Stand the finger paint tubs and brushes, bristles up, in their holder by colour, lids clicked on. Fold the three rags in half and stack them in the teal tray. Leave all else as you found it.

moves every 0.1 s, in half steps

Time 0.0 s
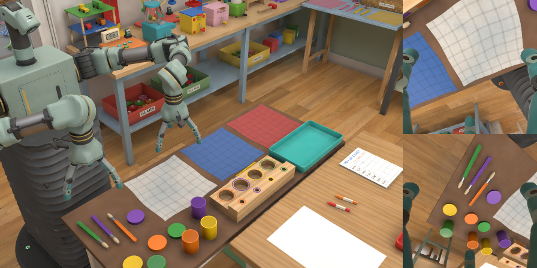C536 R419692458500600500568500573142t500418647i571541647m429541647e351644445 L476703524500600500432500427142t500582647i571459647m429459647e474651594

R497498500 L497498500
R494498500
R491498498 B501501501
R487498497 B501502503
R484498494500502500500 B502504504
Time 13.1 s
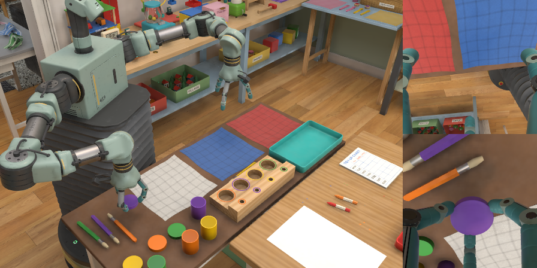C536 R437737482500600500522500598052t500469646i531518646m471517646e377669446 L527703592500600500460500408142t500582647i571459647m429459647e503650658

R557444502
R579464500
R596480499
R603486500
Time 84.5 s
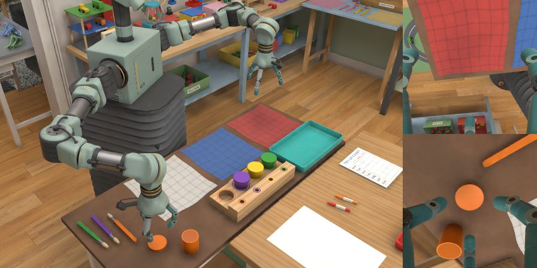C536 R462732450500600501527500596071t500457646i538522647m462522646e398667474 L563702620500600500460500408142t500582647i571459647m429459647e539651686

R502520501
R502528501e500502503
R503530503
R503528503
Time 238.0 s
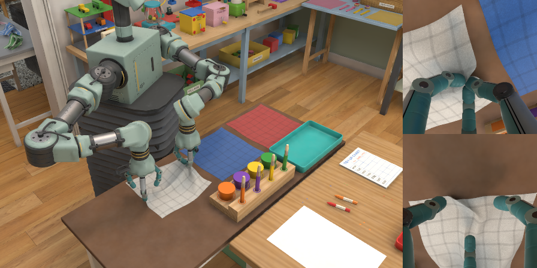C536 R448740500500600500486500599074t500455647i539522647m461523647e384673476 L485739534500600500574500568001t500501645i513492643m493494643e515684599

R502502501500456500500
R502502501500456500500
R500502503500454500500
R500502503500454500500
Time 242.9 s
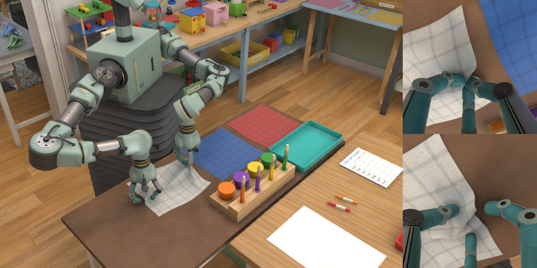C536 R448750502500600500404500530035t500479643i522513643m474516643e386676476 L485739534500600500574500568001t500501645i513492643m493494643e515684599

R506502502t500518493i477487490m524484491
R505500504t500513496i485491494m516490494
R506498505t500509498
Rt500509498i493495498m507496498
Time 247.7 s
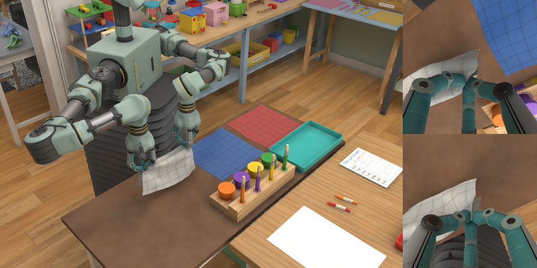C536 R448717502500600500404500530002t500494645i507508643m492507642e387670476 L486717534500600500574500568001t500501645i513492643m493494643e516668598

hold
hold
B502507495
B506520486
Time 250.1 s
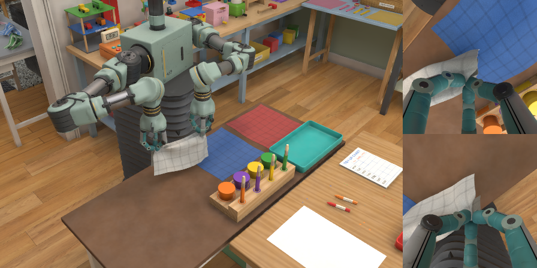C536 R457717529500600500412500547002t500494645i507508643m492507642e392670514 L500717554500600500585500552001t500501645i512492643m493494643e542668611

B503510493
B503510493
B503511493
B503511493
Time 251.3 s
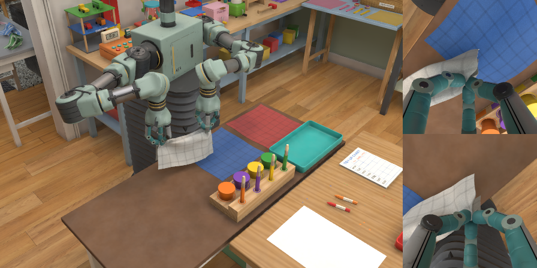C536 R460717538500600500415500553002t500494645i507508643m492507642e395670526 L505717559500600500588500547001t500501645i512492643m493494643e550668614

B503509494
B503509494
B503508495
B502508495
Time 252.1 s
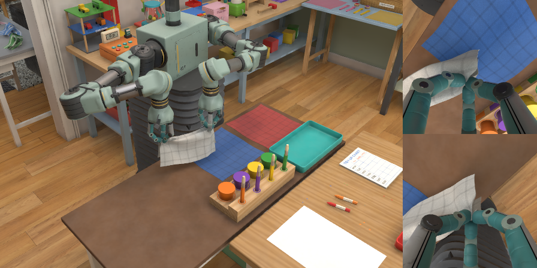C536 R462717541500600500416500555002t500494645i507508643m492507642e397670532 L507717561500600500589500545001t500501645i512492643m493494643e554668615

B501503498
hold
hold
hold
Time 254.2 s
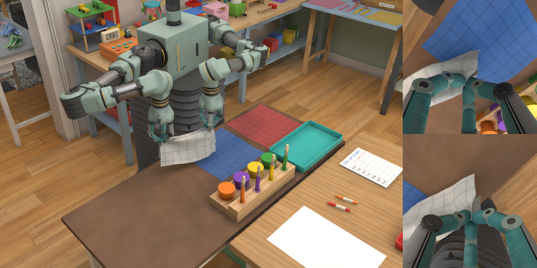C536 R462717541500600500417500555002t500494645i507508643m492507642e397670532 L507717562500600500590500545001t500501645i512492643m493494643e555668615

R518500507500498500500 L515500510500498500500
R534498516 L530500521
R556498527498494499500 L552500535500494500500
R572498536497494500500 L564500545497494500500
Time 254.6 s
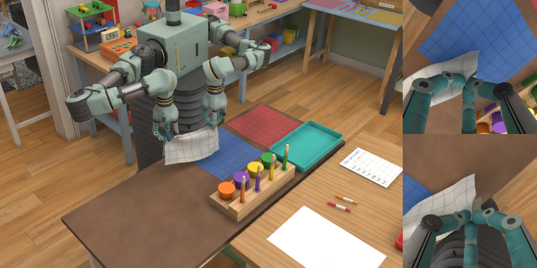C536 R468717544501600499416501554002t500494645i507508643m492507642e402671530 L512717565500600500589500546001t500501645i512492643m493494643e559669617

R585500542497492500500 L577500554498492499500
R592500546500492500500 L582500558498492499500
R594500547500490500500 L588500561500490500500
R595498546498490499500 L588500561500490500500
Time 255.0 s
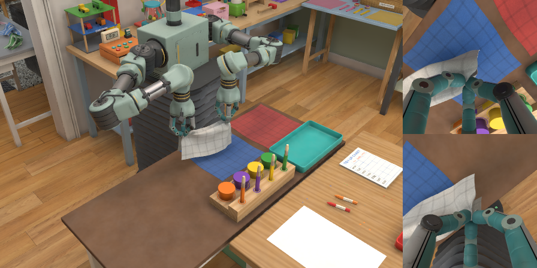C536 R483717552501600499413501549002t500494645i507508643m492507642e422674523 L526717575501600499586500551001t500501645i512492643m493494643e572669627

R595498549498490499500 L586498562500490500500
R597498547498492499500 L586498562498492499500
R595500549498492499500 L586500562498492499500
R597500547498490499500 L588500561498492499500
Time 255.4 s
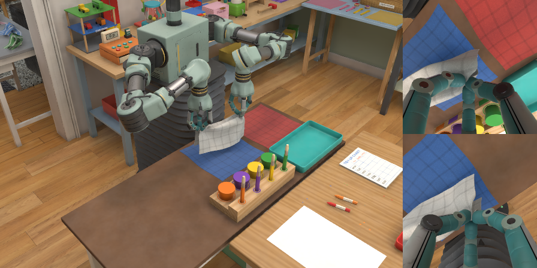C536 R499716560501600497410502544002t500494645i507508643m492507642e445676521 L541717586502600498583500555001t500501645i512492643m493494643e584670640

R595500549500490497500 L588500561498490499500
R597498547500490497500 L588500561498490499500
R594500547498492499500 L588500561498490499500e540500570
R597500547498490499500 L588500561500490500500e536500574
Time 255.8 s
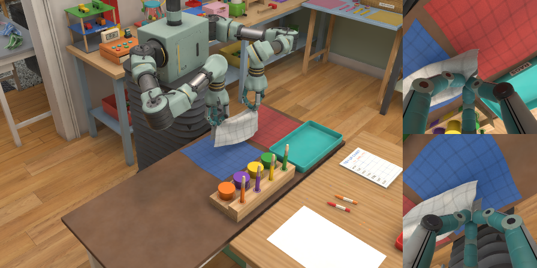C536 R515716568502600497408503539002t500494645i507508643m492507642e465675524 L555716596503600496580500560001t500501645i512492643m493494643e593670655

R597500547498490499500 L588500561500490500500e532500573
R598498546497490497500 L588500561500490500500
R596500542497490497500 L587502555498492499500
R597502534497490497500 L587502549497490497500
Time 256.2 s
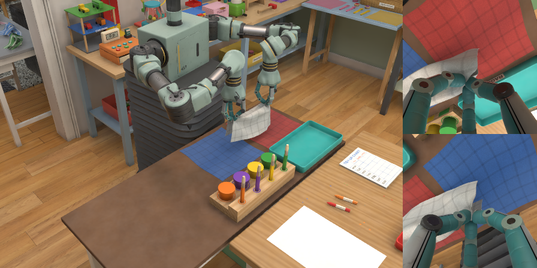C536 R531716575503600496406504534002t500494645i507508643m492507642e482674530 L570716606503600496577500564001t500501645i512492643m493494643e599670670

R598502527498490496500 L589502541498490496500
R598504522497490495500 L589504535497490495500
R596504517497490495500 L587504531495490496500
R595504516495490496500 L583504527495490496500
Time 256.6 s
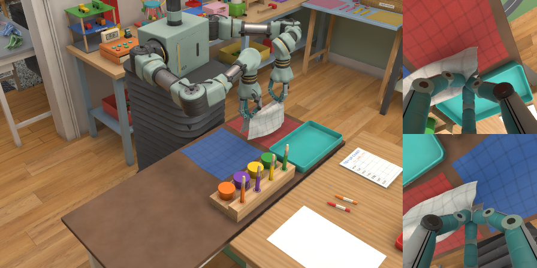C536 R546716579505600494404507529002t500494645i507508643m492507642e494672537 L583716611506600494573500568001t500501645i513492643m493494643e602670682

R591504508494492495500 L579506519495490496500
R586506498492494493500 L576508508494494495500
R577510482494496492500e521504518 L572510491492496493500e503500505
R569512470494498492500e514506512 L568512477492498493500e499504489
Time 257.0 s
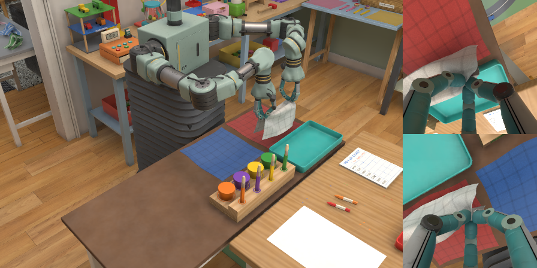C536 R560717579508599491404510524002t500494645i507508643m492507642e502671544 L596717613508599491570501571001t500501645i513492643m493494643e602670688

R560514462494498492500e506512505 L561514466494498492500
R554514459491500492500e502504501 L555516461494500492500
R547516461492500493500e497498497 L550516461494500492500
R544516462492500493500e495494496 L544516462492500493500
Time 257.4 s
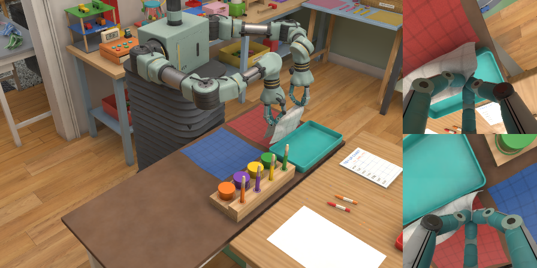C536 R571719571513598487404516523002t500494645i507508643m492507642e505671546 L606720606513598487570500572001t500501645i513492643m493494643e602672684

R540518463492500493500e494498495 L542518465492500493500
R539518465494500495500 L537518466494500495500
R535520466494500495500 L536520468494500495500
R535520466494500495500 L535520466494500495500
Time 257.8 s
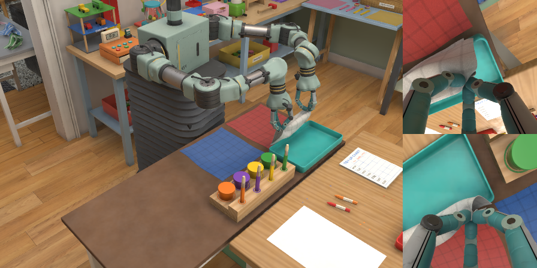C536 R576722566515597484404519523002t500494645i507508643m492507642e506671547 L612722601516597484570500572001t500501645i513492643m493494643e601674680

R533520468495500493500 L533522468494500495500
R532522469495500493500 L532522469494500495500
R531524471 L532524472495500496500
R529526472495500496500e497504497 L531526474495500496500
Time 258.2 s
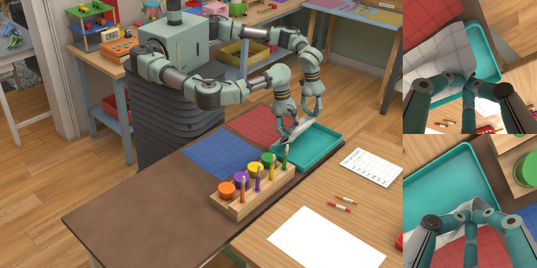C536 R581725560519596481405523522002t500494645i507508643m492507642e507674548 L617725595519596481570501572001t500501645i513492643m493494643e601677677

R529526472495500496500e497504497 L528528474495500496500
R528526474494500495500e501504498 L527528475495500496500
R527530475 L527530475495500496500
R527530475495500496500 L527528475495500496500
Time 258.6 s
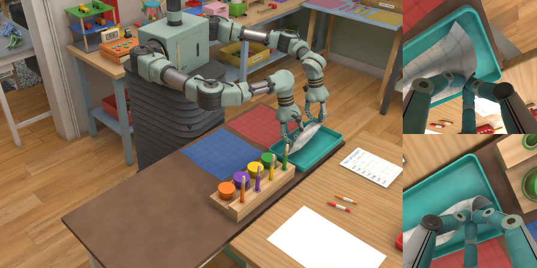C536 R586730555521595478406526522002t500494645i507508643m492507642e508675549 L622731590521595478570501572001t500501645i513492643m493494643e599680673

R527530475495500496500 L528530477495500496500
R525528474495500496500 L525530477495500496500
R524528476 L525530477
R524526476497500497500 L524526479497500497500
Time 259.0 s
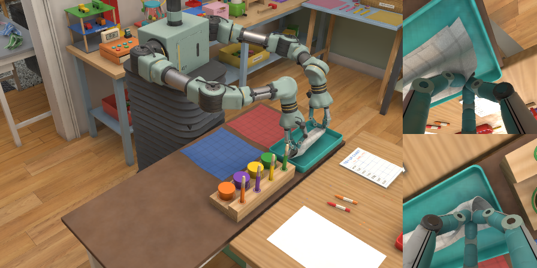C536 R590734551523594476406528521002t500494645i507508643m492507642e510678551 L626735587523595477570501572001t500501645i513492643m493494643e598683669

R523526480 L523526480
R521522482 L520524483
R515514489498500499500 L515516489498500499500
R508508494
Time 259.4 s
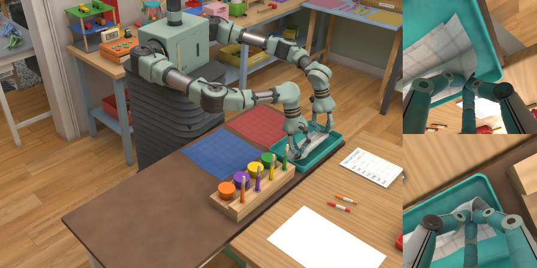C536 R593738548523594476407529521002t500494645i507508643m492507642e511680553 L629738584523594476570501572001t500501645i513492643m493494643e596685666

hold
hold
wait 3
R504504501 L503504500
hold
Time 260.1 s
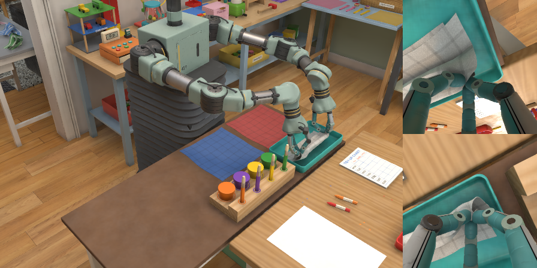C536 R593738548524594475407529521002t500494645i507508643m492507642e511680553 L629738583524594475570501572001t500501645i513492643m493494643e596685666

R504504501
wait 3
R507508495498500499500 L508508494498500499500
R511514491495500496500 L515512489495500496500
R513522488494500495500e489504491 L519516485494500495500
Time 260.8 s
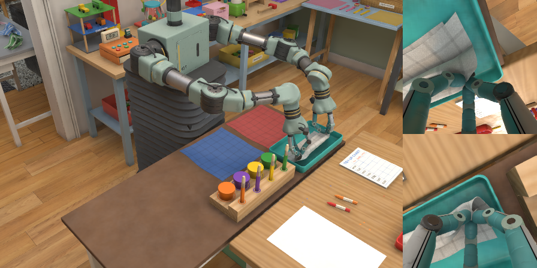C536 R593739547525593475407530521002t500494645i507508643m492507642e511681554 L630739583524594475570501572001t500501645i513492643m493494643e596686665

R515522486494500495500 L520518486494500495500
R515522486494500495500 L517520486494500495500
R513524488492500493500 L515524489492500493500
R511526488492500493500 L514526491492500493500
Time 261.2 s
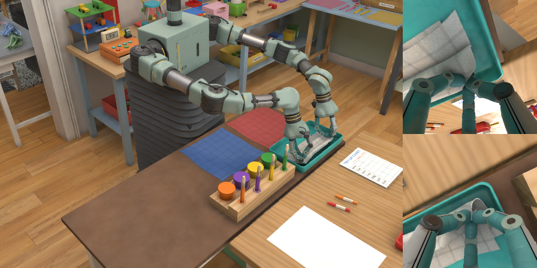C536 R595743545528592471408534519002t500494645i507508643m492507642e512683554 L633742580528592471570502572001t500501645i513492643m493494643e595689664

R509524489492500493500 L511526494492500493500
R507518492e491504489
L504510498
hold
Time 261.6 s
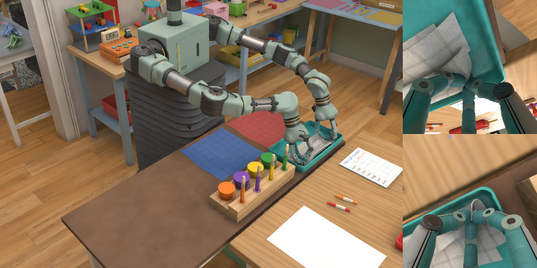C536 R596746544530590468409537518002t500494645i507508643m492507642e511684554 L634745579530590468570502571001t500501645i512492643m493494643e595691665

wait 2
Ri483486487
R503502500t500508494i491491493m508493494 L503502503t500498497i495504497m504505496
R502500501t500488500i508501501m492502502 L500502503t500517501i507497501m490496501
R500500503t500476501i520508503m481509504 L499500504t500530502i515492503m480490503
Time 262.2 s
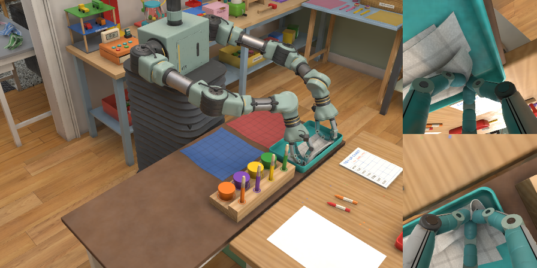C536 R596746544531590468409537518002t500493645i507507643m491506642e511684554 L634745579530590468570502571002t500503645i513492643m492494643e595692665

R500498503t500474502i522511504m479512505 Lt500527502i517490504m480489504
R500498503m485509503 L500500503t500517500i511494502
R500500500t500493501i512507502m494504501 L500498503t500506500
R500500500i509506501 L500498503
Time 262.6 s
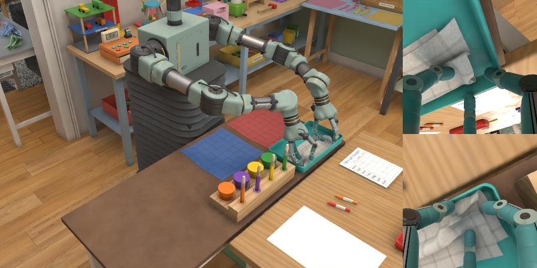C536 R596745545531590468409537518047t500467647i525514646m472516647e511683554 L633744580530590468570502571048t500531646i528484646m473484647e595691666

R500498500i508506501 L500498503t500502501
R500496500t500501500i508506501 L500496503
R500496500i507506501 L500496503t500502500
R499494502i505506501 L500492503
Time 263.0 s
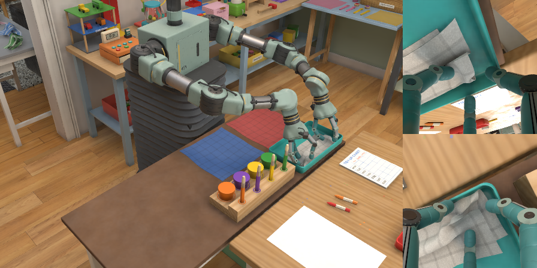C536 R595744545531590468409537518051t500467647i530516646m472517647e511683553 L633743580530590468570502571050t500533647i528484646m471484647e595691667

R499486502502500501500 L499488504502500501500t500501500
R496476502 L498478506t500499500
R497468503503500503500i502503501 L498470506503500503500t500499500
R496464505i499500500 L499464507
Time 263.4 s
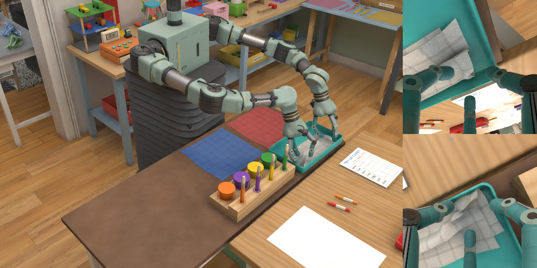C536 R594740545530590469409537518054t500467647i533521647m472517647e510680552 L632740581530590469570501572050t500533647i528484646m471484647e596689668

R498462506503500503500i496497500 L499464507503500503500
R499462504503500503500i496496500 L498466509503500503500
R499466504i497497500 L499468507
R497472503 L499472507
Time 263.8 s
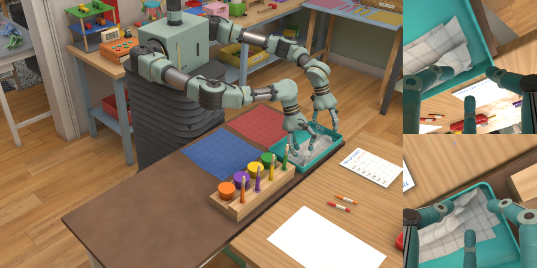C536 R593734546529591470408535519051t500467647i530518647m472517647e510675551 L631734582529591470570501572050t500533647i528484646m471484647e597684668

R500484503 L502484504502500501500
R502494501 L502492501
hold
hold
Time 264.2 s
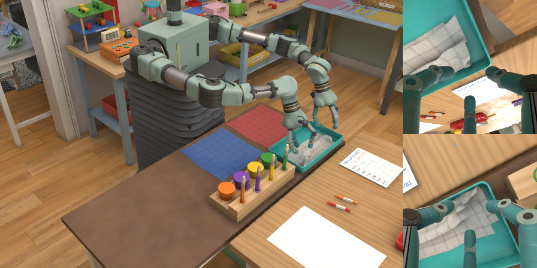C536 R593731546529591470408535519050t500467647i529517647m472517647e509674551 L631731583529591471570501572050t500533647i528484646m471484647e598683669

hold
R503502503502496504500t500497500i502501500m497501500 L499504502503504503500t500503500i503498500m497498500
R500504506505492507500 L496506505505508504500
R499508510506486511500 L493510508509514505500
R497512513507484514500 L492512509513520506500
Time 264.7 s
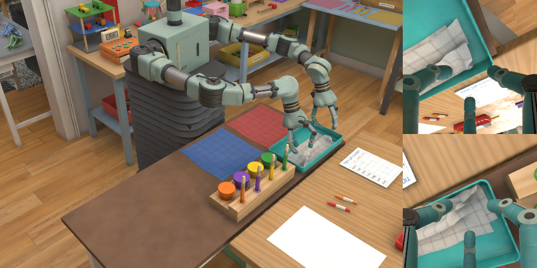C536 R592731547527593473407532516055t500464647i531518647m469518647e510673551 L630732584526592472573500569056t500536647i531482646m469482647e598682668

R497514516508480515500 L488512511518524507500
R496514517508476518500 L482514511519528509500
R496514517510474519500 L481514513519530509500
R496514520510474519500 L481516513519530509500
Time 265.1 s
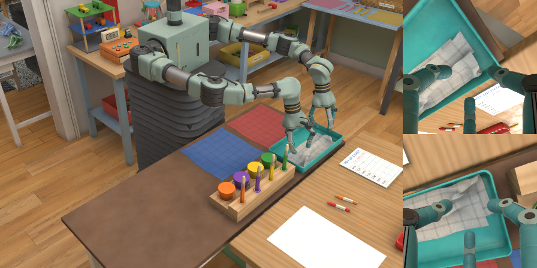C536 R591734550521596481403522505056t500464647i531518647m469518647e512673553 L627734586518596478582497557057t500536647i531482646m469482647e597680666

R497514519510476519500 L484516512519528509500
R497514519511476518500 L484514512519528509500
R497514516510478516500 L484514512519526509500
R496516517510478516500 L485514511519526509500
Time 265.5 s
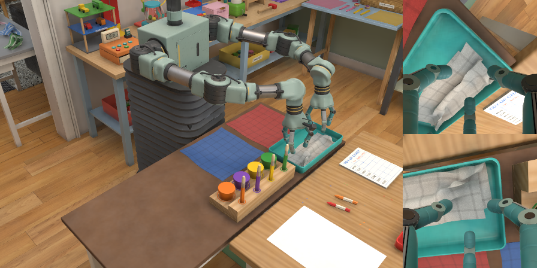C536 R590736554513599489401512492056t500464647i531518647m469518647e514673556 L623736588510599487591496542057t500536647i531482646m468482647e596678663

R498522514510480516500 L486522509516524509500
R499530513510482516500 L489530509516522509500
R502538510509484514500 L492538509513518509500
R502540507509486511500 L495542506512514511500
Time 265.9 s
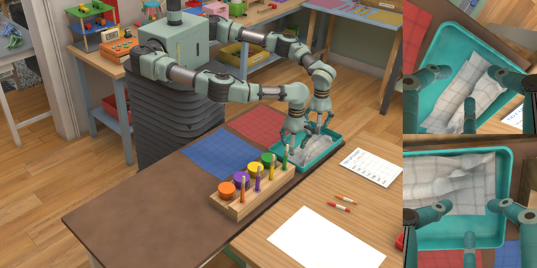C536 R589739556505600495402504482056t500464647i531518647m469518647e518675562 L621739590505600495595497530057t500536647i531482646m468482647e595678659

R503540503508490509500 L497540503509508508500
R504534501 L500534500506506505500
R506530500 L503530500
R507524498 L504526498
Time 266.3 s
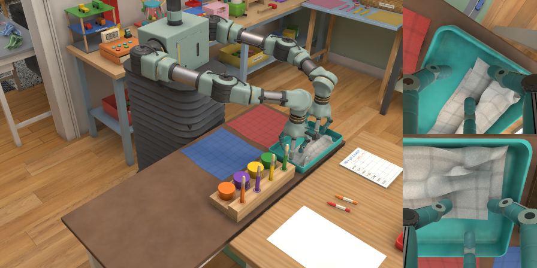C536 R588746557500600500403500477056t500464647i531518647m469518647e521678567 L620746591500600500597500524057t500536647i531482646m468482647e593681655

R507522498 L505522497
R508518497502500501500 L507518495
R507516498 L505516497
R507516498 L505516497m499501500
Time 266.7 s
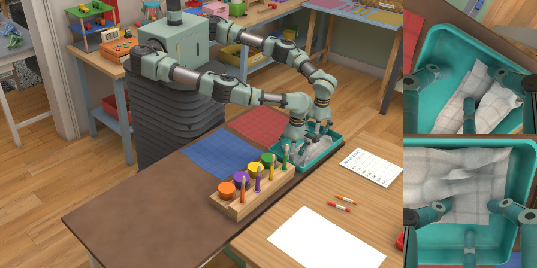C536 R589748557500600500403500476055t500464647i531518647m469518647e522680569 L620748590500600500597500524056t500536647i531482646m470481646e592682654

Ri501499500 L506516500
hold
Rt500499500i501499500
Lm497501501
hold
Rt500504500i497497500m504498500 Lt500496500i497502500m501503501
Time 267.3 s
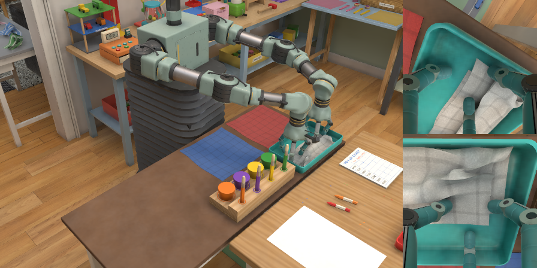C536 R589748557501600500403500476056t500464646i531518646m469518647e522681570 L620748590500600499597500524056t500536647i532482646m470481646e591682653

Rt500505500m505498500 Lt500495500i496502500m502503501
R504512498 L504512501t500495500
R504512498t500505500i497498500m505497500 L504512501t500495500i496502500m502503501
R504510498t500505500i497498501m504497500 Lt500495500i497502500m502503501
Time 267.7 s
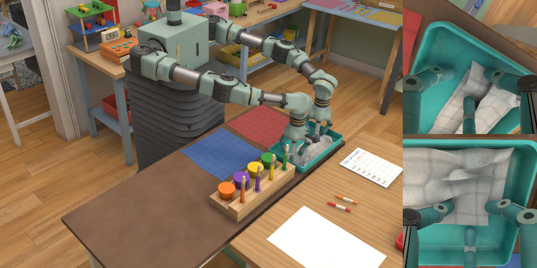C536 R589748557501600500403501476046t500468647i527516646m474515647e522680570 L620748589500600499597500524047t500529647i527484646m472482646e591682653

Rt500501500i497498501m504497500 Lt500495500i497502500m503503501
Rt500499500i497498501m505497500 L505510504t500495500i497502500
Ri496498500m505498500 Lt500495500i497502500m498501500
Ri496498500m505498500 L505512504t500495500i497502500
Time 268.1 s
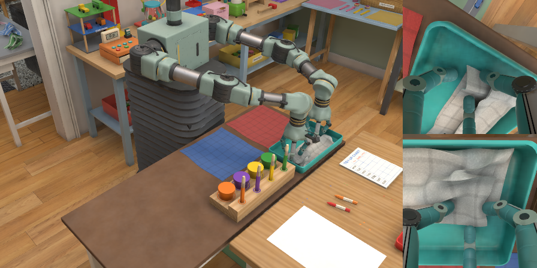C536 R589748556501600500403501476041t500467647i524514646m479512647e522680570 L620748589500600499597500524040t500524647i524486646m473483646e591682653

Ri496498500m505497500 Lt500495500i497502500
Ri496498500m504497500 Lt500495500i497502500
Ri496498500m505497500 Lt500496500i497502500m498500501
Ri496498500m505497500 Lt500496500i497502500
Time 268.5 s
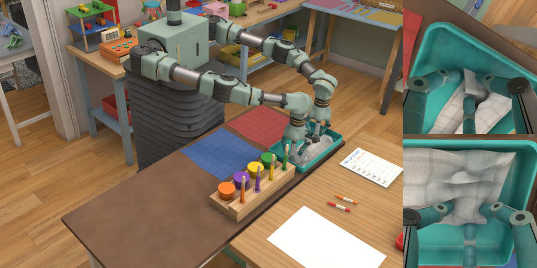C536 R589748557501600500403501476033t500467647i519512646m485509647e522680570 L620748590500600499597500524034t500517646i520488646m472482646e591682653

Ri497498500m505497500 Lt500496500i496502500
Ri497498500m505497499 Lt500496500
Ri497498500m505497499 Lt500496500i496502500
Ri497498500m505497500 Lt500496500i496502500
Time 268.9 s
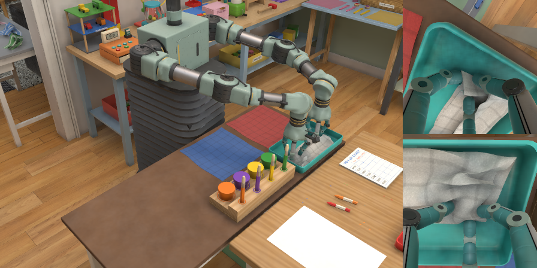C536 R589748557501600500403501476026t500467646i516510646m490505646e522680570 L620748590500600499597500524027t500512646i516490646m472482646e591682653

Ri497498500 Lt500496500
Ri497498500m504498500 Lt500496500i496502500
Ri497498501m505498500 Lt500496500i496502500
Ri497498500m505497500 Lt500496500i496502500
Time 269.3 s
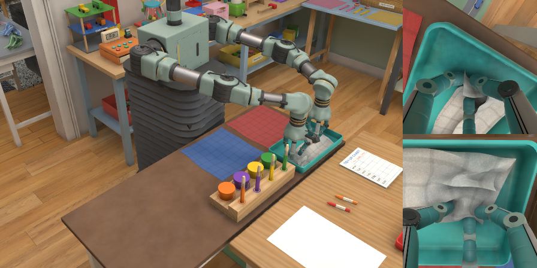C536 R589748557501600500403501476021t500467646i514508646m494503647e522680570 L620748590500600499597500524022t500508646i513492646m472482646e591682653

Ri496498500m505497500 Lt500496500i496503500
Ri496498500m505497499 Lt500496500i496503500
Ri495498500 Lt500495500i495503500
Ri498500499m503499498 Lt500495500i495504500
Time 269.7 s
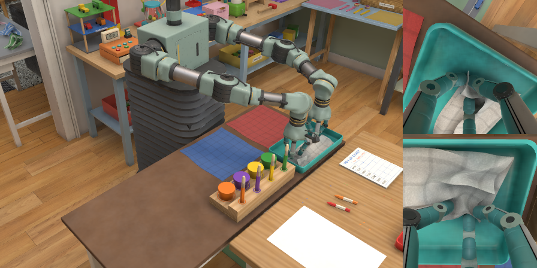C536 R589748556500600500403500476018t500467647i512506647m496501648e522680570 L620748590500600499597500524018t500505647i511493648m471482646e591682653

Rt500510497i488494493m514494491 Lt500496498i494504497m503503500
Rt500518494i479489486m523488483 L504514501502500501500t500487492i483511489m515510495
Rt500523491i473486480m529486476 Lt500479486i474516481m525516489
R506508500500500500500 L504512501t500477485i471518478m526516487
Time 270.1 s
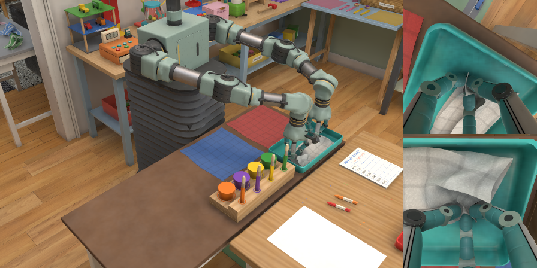C536 R589749557500600500403500476010t500478643i512500645m497495645e522681570 L620748590500600500597500524006t500502646i509492647m484490642e591682653

R504508498i472490482m529490478 Lm518511491
Lt500478486
R504508495i472491482 Lt500478486i471520478m510508494
hold
Rt500514494
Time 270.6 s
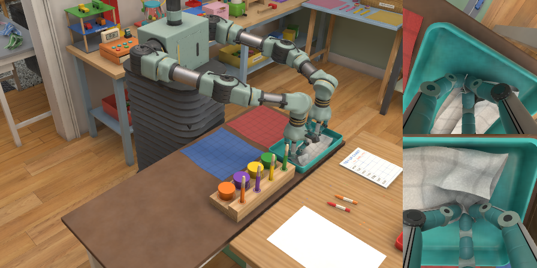C536 R589749557501600500403501476011t500478644i512500645m497495646e522681569 L620748590500600500597500524004t500501646i509491647m488490641e591682653

hold
Li471521477m511509493
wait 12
R504502495499500502500 L504506501
R504494495497500500500 L504498501498500499500
R504488495497500497500 L506490500497500497500
R504480495495500496500 L506482500495500496500
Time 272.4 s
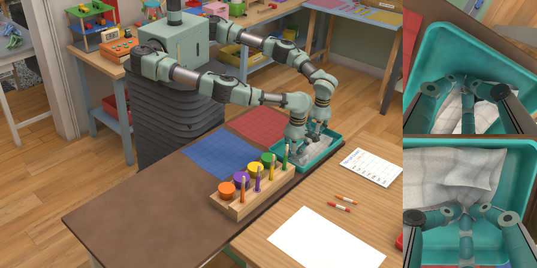C536 R589748557501600499403501476011t500478644i512500645m497494646e521680568 L620748589501600499597500524003t500500646i509490648m488490641e592682654

R504474495495500496500i471491481 L507476498495498496500t500479486
R505470494495500496500t500514494 L510472498495498493500
R507470492494500495500 L511470496495500493500
R509468492492502493500 L511468494494500492500
